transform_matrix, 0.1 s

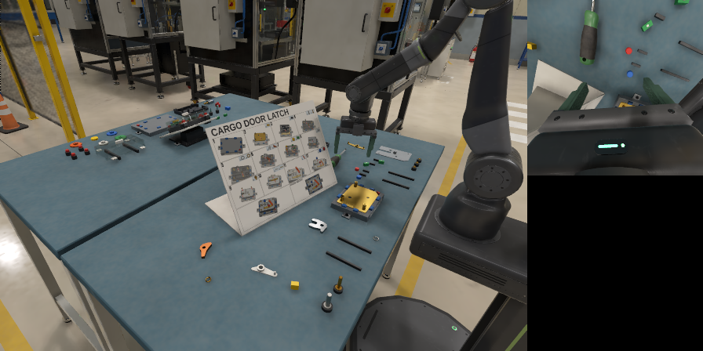R 448 -51 98, 0 1 -100, -90 -43 0, 102. Base. Camera 141 887 553, 51 -69 -52, -80 -60 2
matrix: 0.435 -0.901 -0.003 0.448 -0.901 -0.435 0.009 -0.051 -0.009 -0.001 -1.000 0.098; gripper: 0.102
base: 0.000 0.000 0.000

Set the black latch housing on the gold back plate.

matrix: 0.621 -0.784 -0.001 0.497 -0.784 -0.621 -0.001 -0.089 0.000 0.001 -1.000 0.097
